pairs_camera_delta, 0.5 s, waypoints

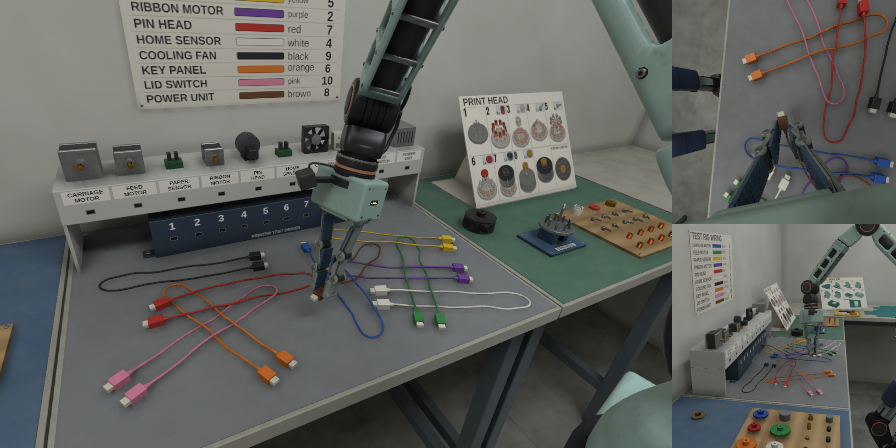R -17 93 642, -24 93 29, -74 -37 56, 15. Base. Camera 1263, 6 -87 -49

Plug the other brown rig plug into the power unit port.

position x=+69 y=-115 z=+39 rotation rx=-2.7 ry=+28.5 rz=+16.5 grip=-15 | base forward=+0 left=+0 turn_left=+0.0
